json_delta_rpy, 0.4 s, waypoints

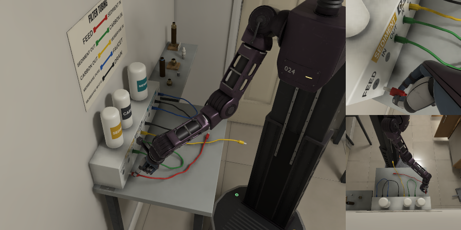R 525 -349 899, 71 -24 -66, -70 -38 -61, 4, tips 14 27 104, 13 50 105, 6 38 53, -8 36 47, -18 35 43. Base. Camera 984 239 1851, -56 -49 -67, -66 75 0

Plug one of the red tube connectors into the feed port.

{"arm": {"position": {"x": 6.9, "y": -13.8, "z": -0.8}, "rotation": {"roll": 1.2, "pitch": 0.7, "yaw": -2.0}, "grip": 0.00, "thumb": {"thumb_x": 1.0, "thumb_y": 11.2, "thumb_z": -3.1}, "index": {"index_x": 1.8, "index_y": -11.3, "index_z": -3.9}, "middle": {"middle_x": 0.0, "middle_y": 0.1, "middle_z": 0.0}, "ring": {"ring_x": -0.4, "ring_y": -0.6, "ring_z": 0.4}, "little": {"little_x": 0.6, "little_y": -0.8, "little_z": -0.1}}, "base": {"forward": 0.0, "left": -0.1, "turn_left": 0.0}}
